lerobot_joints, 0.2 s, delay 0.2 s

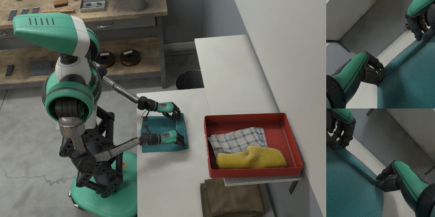R joints -4 18 -31 93 -56 -23 70, 481 -103 811, 56 3 -83, 81 17 56, 3, tips 15 34 126, 21 52 126, 4 52 127, -13 49 122, -28 51 109. L joints 1 20 -40 91 -57 -27 77, 481 68 811, 56 -7 -83, -80 20 -56, 4, tips 17 -37 124, 21 -57 126, 4 -55 127, -13 -50 122, -28 -51 110. Torso joints 367. Base. Camera 387 -1137 2241, 1 67 -74, 100 -8 -6
{"right_j1.pos": -4.3, "right_j2.pos": 18.1, "right_j3.pos": -30.7, "right_j4.pos": 92.9, "right_j5.pos": -55.6, "right_j6.pos": -23.4, "right_j7.pos": 69.7, "right_grip.pos": 3, "right_thumb_x.pos": 15.4, "right_thumb_y.pos": 33.9, "right_thumb_z.pos": 126.0, "right_index_x.pos": 21.0, "right_index_y.pos": 51.9, "right_index_z.pos": 126.0, "right_middle_x.pos": 3.8, "right_middle_y.pos": 52.4, "right_middle_z.pos": 126.5, "right_ring_x.pos": -12.6, "right_ring_y.pos": 49.3, "right_ring_z.pos": 121.7, "right_little_x.pos": -28.1, "right_little_y.pos": 50.9, "right_little_z.pos": 109.4, "left_j1.pos": 1.3, "left_j2.pos": 20.5, "left_j3.pos": -39.7, "left_j4.pos": 90.9, "left_j5.pos": -56.7, "left_j6.pos": -27.4, "left_j7.pos": 76.7, "left_grip.pos": 4, "left_thumb_x.pos": 16.6, "left_thumb_y.pos": -37.0, "left_thumb_z.pos": 124.1, "left_index_x.pos": 21.4, "left_index_y.pos": -56.8, "left_index_z.pos": 126.1, "left_middle_x.pos": 3.8, "left_middle_y.pos": -54.8, "left_middle_z.pos": 126.8, "left_ring_x.pos": -13.0, "left_ring_y.pos": -50.1, "left_ring_z.pos": 122.2, "left_little_x.pos": -28.3, "left_little_y.pos": -51.2, "left_little_z.pos": 109.5, "t1.pos": 366.7, "forward.pos": 0.0, "left.pos": 0.0, "turn_left.pos": 0.0}

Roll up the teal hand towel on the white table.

{"right_j1.pos": 4.1, "right_j2.pos": 26.9, "right_j3.pos": -39.1, "right_j4.pos": 98.4, "right_j5.pos": -22.4, "right_j6.pos": -37.2, "right_j7.pos": 53.8, "right_grip.pos": 34, "right_thumb_x.pos": 14.9, "right_thumb_y.pos": 23.2, "right_thumb_z.pos": 123.9, "right_index_x.pos": 21.0, "right_index_y.pos": 71.2, "right_index_z.pos": 124.9, "right_middle_x.pos": 3.6, "right_middle_y.pos": 70.0, "right_middle_z.pos": 125.5, "right_ring_x.pos": -12.0, "right_ring_y.pos": 67.3, "right_ring_z.pos": 121.3, "right_little_x.pos": -27.6, "right_little_y.pos": 71.4, "right_little_z.pos": 109.6, "left_j1.pos": 9.3, "left_j2.pos": 26.5, "left_j3.pos": -46.1, "left_j4.pos": 96.5, "left_j5.pos": -23.4, "left_j6.pos": -38.4, "left_j7.pos": 58.3, "left_grip.pos": 34, "left_thumb_x.pos": 14.8, "left_thumb_y.pos": -22.7, "left_thumb_z.pos": 124.2, "left_index_x.pos": 21.3, "left_index_y.pos": -70.5, "left_index_z.pos": 125.2, "left_middle_x.pos": 3.8, "left_middle_y.pos": -69.1, "left_middle_z.pos": 125.2, "left_ring_x.pos": -12.6, "left_ring_y.pos": -69.0, "left_ring_z.pos": 121.7, "left_little_x.pos": -27.5, "left_little_y.pos": -69.8, "left_little_z.pos": 109.2, "t1.pos": 366.7, "forward.pos": -0.1, "left.pos": 0.0, "turn_left.pos": 0.0}
